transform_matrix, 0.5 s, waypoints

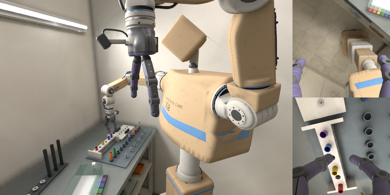R 335 -487 128, 0 2 -100, -58 81 2, 28, tips 0 -23 146, 0 22 147. L 327 244 554, 0 0 -100, 0 -100 0, 126, tips 0 75 146, 0 -74 147. Base. Camera 430 564 646, -32 -91 -25, -94 33 -1
right matrix: -0.813 -0.582 -0.004 0.335 -0.582 0.813 0.019 -0.487 -0.008 0.018 -1.000 0.128; gripper: 0.028; thumb: 0.000 -0.023 0.146; index: 0.000 0.022 0.147
left matrix: 1.000 0.000 -0.002 0.327 0.000 -1.000 0.000 0.244 -0.002 0.000 -1.000 0.554; gripper: 0.126; thumb: 0.000 0.075 0.146; index: 0.000 -0.074 0.147
base: 0.000 0.000 0.000

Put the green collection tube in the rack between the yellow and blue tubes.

right matrix: -0.813 -0.582 -0.009 0.337 -0.582 0.813 0.015 -0.354 -0.001 0.017 -1.000 0.115; thumb: 0.000 -0.023 0.145
left matrix: 1.000 0.000 -0.001 0.328 0.000 -1.000 -0.001 0.244 -0.001 0.001 -1.000 0.554
